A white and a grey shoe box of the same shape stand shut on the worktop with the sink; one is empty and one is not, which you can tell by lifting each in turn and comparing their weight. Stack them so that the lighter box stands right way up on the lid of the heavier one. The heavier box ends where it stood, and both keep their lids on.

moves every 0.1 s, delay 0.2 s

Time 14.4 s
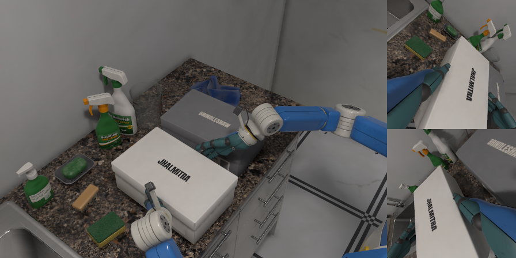C543 R512725448438523425459572556034t555604574i527647592m505657597e627724495 L492725424563522574562428469030t556396574i528356594m504345600e523742326

Ri501495504 Li500504505m502504504
Ri501496505m500496505
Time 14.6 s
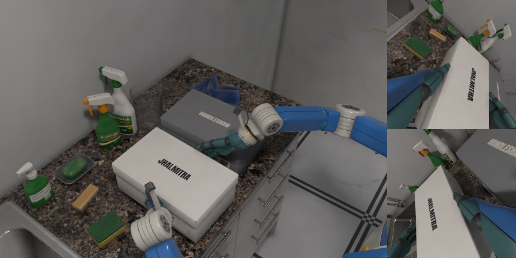C543 R512725448438523425458572556034t556604573i528648589m505658593e627724495 L492726425563522574562428469029t556396574i528357596m504347603e523742326

Rt501499502i501497505m500497506 Li500503504m503503502
Rt500500502i501496506m500496506 Li500503504m504503501
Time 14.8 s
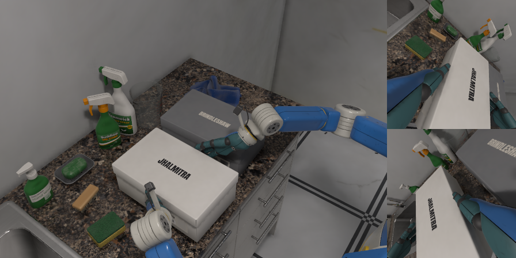C543 R512725449438523425458572556034t558603573i528647589m505657594e628724495 L492726424563522574562428469027t556396574i527358597m503348604e523742326

Rt498500502i501496507m500496507 Li500504505
R501498495t495502501i501495507m500495507 L504498502i500504504m504503501
